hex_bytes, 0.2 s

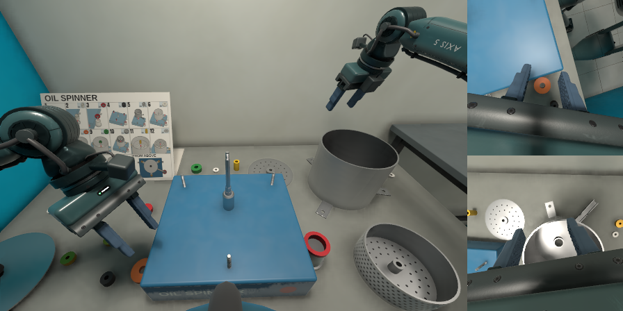R 318 225 533, -9 94 33, 96 -1 29, 65. L -165 314 174, 38 91 -18, -46 1 -89, 44. Base. Head -2 38. Camera 487, 0 62 79, 100 0 0

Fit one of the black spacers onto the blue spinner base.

80080080080080080068663293878B7927E68E59AC800800800800800
